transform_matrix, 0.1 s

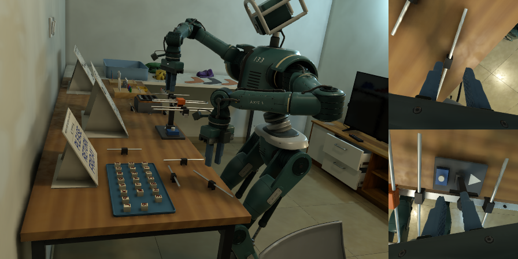R 419 -148 222, 0 -1 -100, 36 -93 0, 23. L 386 355 89, 1 0 -100, -92 -40 -1, 32. Base. Camera 798 1304 509, -32 -90 -30, -95 30 11
right matrix: 0.935 0.355 -0.002 0.419 0.355 -0.935 -0.006 -0.148 -0.004 0.004 -1.000 0.222; gripper: 0.023
left matrix: 0.399 -0.917 0.009 0.386 -0.917 -0.399 -0.003 0.355 0.006 -0.007 -1.000 0.089; gripper: 0.032
base: 0.000 0.000 0.000

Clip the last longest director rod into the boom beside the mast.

right matrix: 0.935 0.355 -0.001 0.419 0.355 -0.935 -0.005 -0.148 -0.003 0.004 -1.000 0.222
left matrix: 0.326 -0.945 0.009 0.388 -0.945 -0.326 -0.004 0.365 0.006 -0.007 -1.000 0.083
